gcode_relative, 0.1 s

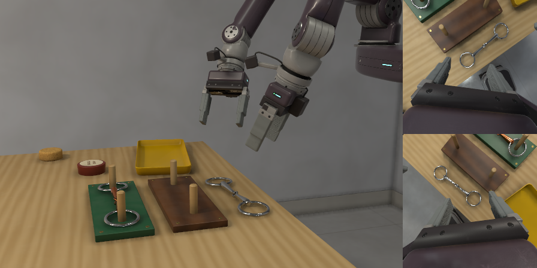R 571 80 942, 23 45 -86, 88 -47 -1, 84. L 512 285 942, 35 -25 -90, -57 -82 0, 84. Camera 726 1217 1163, -9 -97 -22, -100 9 -1

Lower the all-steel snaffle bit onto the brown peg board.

T1 G91 G1 X0.1 Y0.1 Z-5.0
T2 G91 G1 X-0.4 Y-0.6 Z-6.0
